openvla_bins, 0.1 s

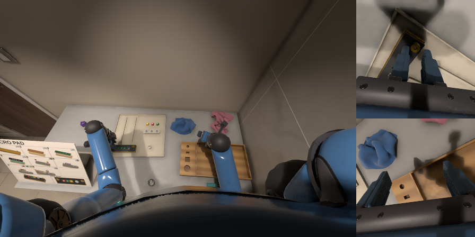R 163 103 739, 2 4 100, 92 39 -3, 94. L -396 161 828, 0 52 85, -38 -79 48, 25. Base. Camera 840, 0 -54 -84

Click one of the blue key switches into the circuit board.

128 128 128 128 128 128 255 142 120 133 138 117 108 42 128 128 128
